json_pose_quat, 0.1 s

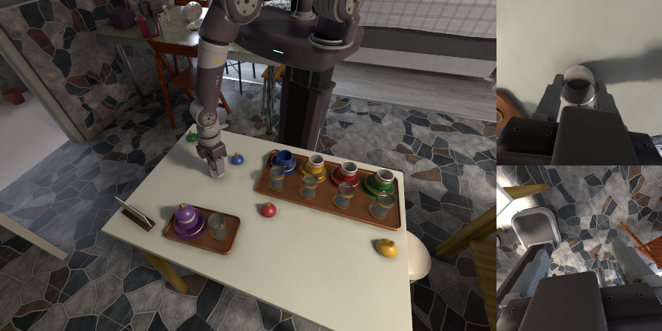R 278 -474 1098, 0 0 -100, 0 -100 0, 94. L 461 79 845, -1 0 -100, -10 -99 0, 46. Base. Camera 733 551 1433, -44 -50 -74, -72 69 -4
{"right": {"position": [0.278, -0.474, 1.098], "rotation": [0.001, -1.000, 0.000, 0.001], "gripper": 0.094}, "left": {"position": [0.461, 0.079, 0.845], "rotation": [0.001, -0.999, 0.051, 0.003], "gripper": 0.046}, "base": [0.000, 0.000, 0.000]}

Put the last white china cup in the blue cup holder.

{"left": {"position": [0.454, 0.083, 0.876], "rotation": [0.002, -0.999, 0.034, 0.004], "gripper": 0.038}}
